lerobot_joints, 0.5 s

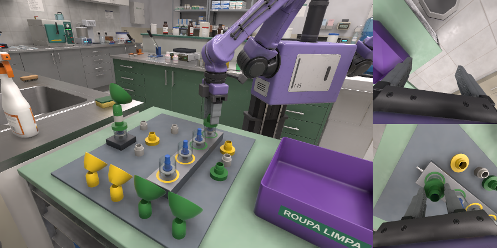R joints 158 -16 -60 141 52 -56 14, 235 -453 102, 0 0 -100, 99 12 0, 40. L joints 152 13 56 91 1 -100 86, 423 18 283, 0 0 -100, 0 100 0, 94. Torso joints 732. Base. Camera 810 -666 371, -88 19 -44, 20 98 4
{"right_j1.pos": 158.1, "right_j2.pos": -15.8, "right_j3.pos": -59.9, "right_j4.pos": 140.5, "right_j5.pos": 52.1, "right_j6.pos": -56.2, "right_j7.pos": 14.1, "right_grip.pos": 43, "left_j1.pos": 151.9, "left_j2.pos": 12.6, "left_j3.pos": 56.5, "left_j4.pos": 90.9, "left_j5.pos": 0.8, "left_j6.pos": -100.4, "left_j7.pos": 86.3, "left_grip.pos": 100, "t1.pos": 731.9, "forward.pos": 0.0, "left.pos": 0.0, "turn_left.pos": 0.0}

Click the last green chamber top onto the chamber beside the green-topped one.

{"right_j1.pos": 160.1, "right_j2.pos": -19.3, "right_j3.pos": -61.4, "right_j4.pos": 138.6, "right_j5.pos": 50.8, "right_j6.pos": -62.9, "right_j7.pos": 19.0, "right_grip.pos": 43, "left_j1.pos": 152.0, "left_j2.pos": 12.8, "left_j3.pos": 56.5, "left_j4.pos": 91.1, "left_j5.pos": 0.7, "left_j6.pos": -100.3, "left_j7.pos": 86.3, "left_grip.pos": 100, "t1.pos": 731.9, "forward.pos": 0.1, "left.pos": 0.0, "turn_left.pos": 0.0}
